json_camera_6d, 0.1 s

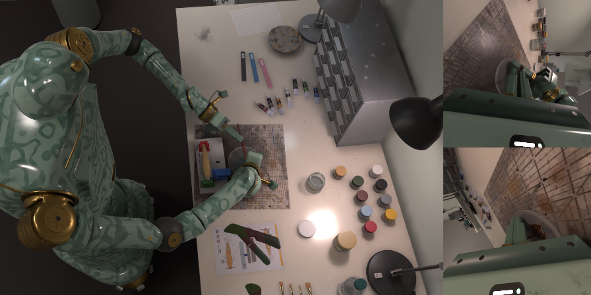R 116 34 1473, 21 -34 92, -23 89 39, 0. L 59 -32 1448, 76 61 23, 19 14 -97, 4. Base. Camera 1354, 3 -44 -90
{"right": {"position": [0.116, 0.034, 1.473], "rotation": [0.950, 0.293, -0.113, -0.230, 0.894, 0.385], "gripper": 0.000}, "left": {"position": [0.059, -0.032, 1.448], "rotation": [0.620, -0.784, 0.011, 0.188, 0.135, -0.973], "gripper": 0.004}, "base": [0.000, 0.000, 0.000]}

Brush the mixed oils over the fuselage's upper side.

{"right": {"position": [0.115, 0.037, 1.480], "rotation": [0.950, 0.292, -0.110, -0.234, 0.899, 0.370], "gripper": 0.000}, "left": {"position": [0.042, -0.053, 1.460], "rotation": [0.618, -0.786, 0.008, 0.193, 0.142, -0.971], "gripper": 0.000}, "base": [0.000, 0.000, 0.000]}
